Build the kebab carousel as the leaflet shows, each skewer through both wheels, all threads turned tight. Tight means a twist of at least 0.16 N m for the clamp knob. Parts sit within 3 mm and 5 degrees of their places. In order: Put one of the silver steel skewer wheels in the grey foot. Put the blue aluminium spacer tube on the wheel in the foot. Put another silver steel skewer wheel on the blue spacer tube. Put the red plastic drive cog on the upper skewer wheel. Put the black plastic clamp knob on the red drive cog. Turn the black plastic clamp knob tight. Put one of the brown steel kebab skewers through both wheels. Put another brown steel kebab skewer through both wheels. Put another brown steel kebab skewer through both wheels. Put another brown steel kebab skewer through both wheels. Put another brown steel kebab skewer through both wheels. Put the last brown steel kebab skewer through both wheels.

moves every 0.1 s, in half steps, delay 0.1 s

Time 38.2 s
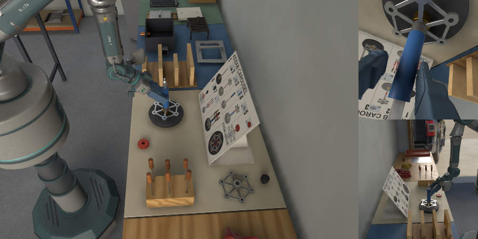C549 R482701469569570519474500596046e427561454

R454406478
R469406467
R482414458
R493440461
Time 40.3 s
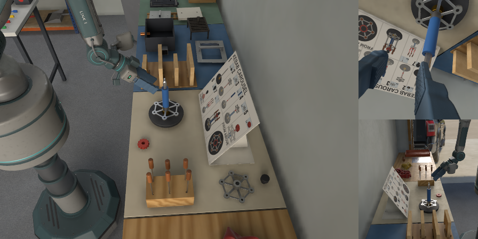C549 R477678455569570518474501596046e415540437

B508453500
B509446501
B509441501
B510436500
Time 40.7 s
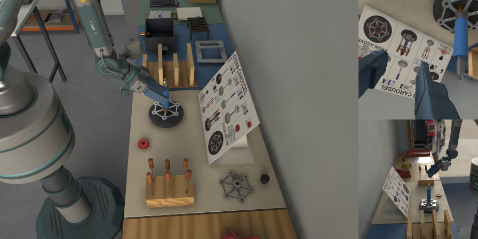C549 R489678438569570518474501596046e427540419

B511432500
B512429500
B512428500
B511429500
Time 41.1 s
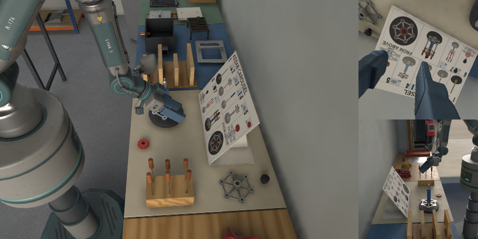C549 R506678414569570519474501596046e444540395

B511432501
R496496500 B511436501
B510440500
B508446500
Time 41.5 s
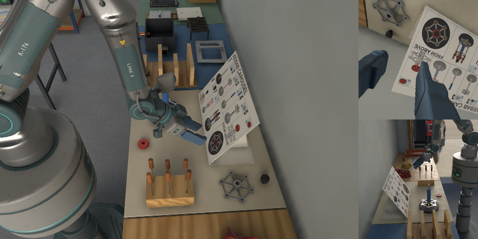C549 R522678391569570519473500596046e460540372

B507454500
B506463500
B505471500
B503481500
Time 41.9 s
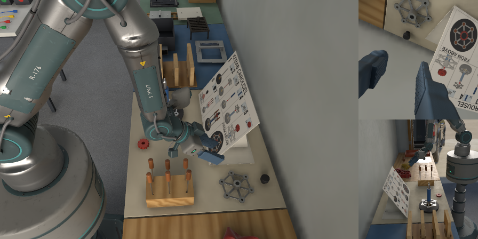C549 R532678376569570519473500596046e469540359

B502491500
hold
hold
hold
